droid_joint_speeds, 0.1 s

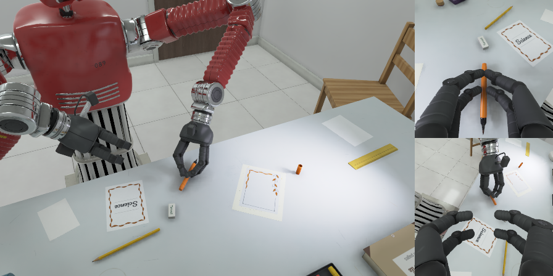R joints 79 15 -37 93 88 -99 42, 547 27 179, -9 66 -74, 91 36 21, 33, tips 18 -25 130, 18 25 131, -18 25 131, -18 -25 131. L joints -36 127 30 123 -106 17 -60, 562 196 33, 48 -47 -74, -71 -71 0, 0, tips 18 7 146, 18 -6 146, -18 -11 147, -18 12 147. Torso joints 239. Camera 1094 -13 675, -67 34 -66, 42 90 3

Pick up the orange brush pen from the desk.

[0.00, 0.00, 0.00, -0.01, 0.00, 0.00, -0.01, 0.73, 0.000, 0.000, 0.000, 0.000, 0.000, 0.000, 0.000, 0.000, 0.000, 0.000, 0.000, 0.000, -0.09, -0.01, 0.05, -0.01, -0.14, 0.01, 0.10, 1.00, 0.000, 0.000, 0.000, 0.000, 0.000, 0.000, 0.000, 0.000, 0.000, 0.000, 0.000, 0.000, -0.001]
